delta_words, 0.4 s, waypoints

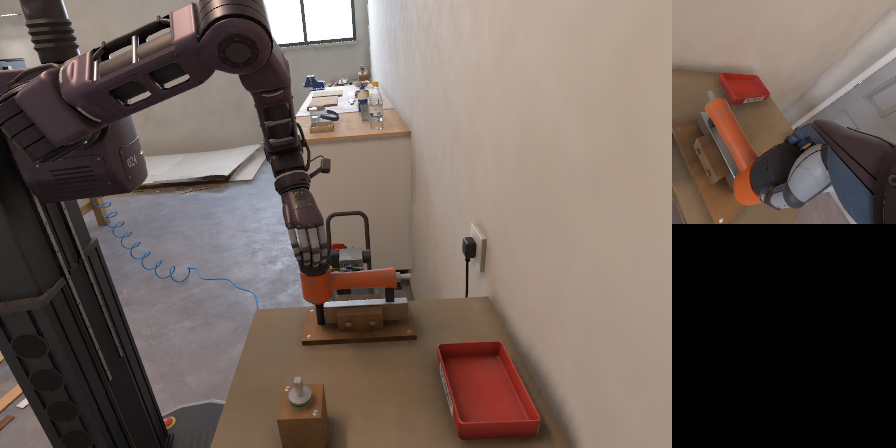R -69 352 658, 0 100 0, 34 0 -94, 49, tips 13 9 105, 18 70 105, 3 71 105, -10 66 103, -23 67 91. Base. Camera 524, -4 41 91, 100 9 0

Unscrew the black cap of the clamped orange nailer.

R up 4 ccw 34 close 15t502534492i499480497m500489498r500495499l500499500 B500500500
